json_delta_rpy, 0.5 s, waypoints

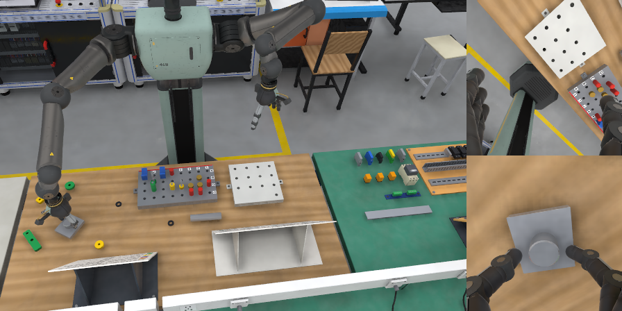R 618 -485 45, -1 0 -100, -61 -79 1, 50, tips 0 -35 145, 23 103 129, 0 33 147, -23 103 129. L 405 328 354, 0 0 -100, 72 -69 0, 126, tips 0 76 145, 23 -74 147, 0 -74 147, -23 -74 147. Base. Camera 1440 21 1379, -63 12 -77, 13 99 4

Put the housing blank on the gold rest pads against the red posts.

{"right": {"position": {"x": 0.1, "y": -0.1, "z": -9.6}, "rotation": {"roll": 0.0, "pitch": -0.1, "yaw": 0.0}, "grip": 0.13, "thumb": {"thumb_x": 0.0, "thumb_y": 17.8, "thumb_z": -2.9}, "index": {"index_x": 0.0, "index_y": -5.0, "index_z": 4.0}, "middle": {"middle_x": 0.0, "middle_y": -25.2, "middle_z": -5.7}, "ring": {"ring_x": 0.0, "ring_y": -3.0, "ring_z": 2.0}}, "left": {"position": {"x": -0.2, "y": 0.1, "z": 0.0}}, "base": {"forward": 0.0, "left": 0.1, "turn_left": 0.0}}
